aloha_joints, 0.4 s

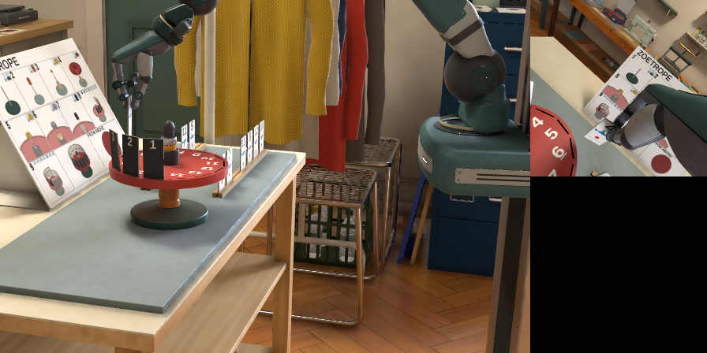R joints -5 29 90 20 11, 708 80 201, 5 12 -99, 100 -6 5, 0, tips 15 39 124, 17 52 126, 7 44 69. Torso joints 600. Camera 363 1689 541, 5 -96 -28, -100 -6 2
[-0.090, 0.507, 1.577, 0.356, 0.186, 0.00, 0.015, 0.039, 0.124, 0.017, 0.052, 0.126, 0.007, 0.044, 0.069, 0.600]

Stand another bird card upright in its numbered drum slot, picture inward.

[-0.205, 0.629, 1.406, 0.364, 0.230, 0.00, 0.016, 0.044, 0.123, 0.017, 0.047, 0.124, 0.007, 0.044, 0.069, 0.600]
